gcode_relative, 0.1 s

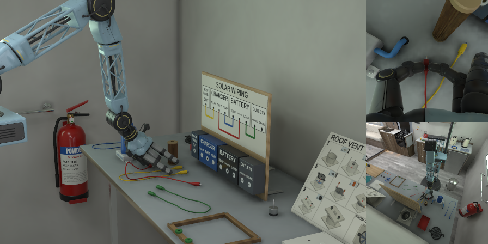R 779 68 12, 58 3 -81, 21 -97 12, 6, tips 0 -17 159, 30 116 164, 0 12 161, -30 121 160. Camera -490 -1793 780, 59 77 -25, 79 -61 0

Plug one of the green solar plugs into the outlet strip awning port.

G91 G1 X0.0 Y0.0 Z0.0 A0.0 B0.0 C0.0 S0.0
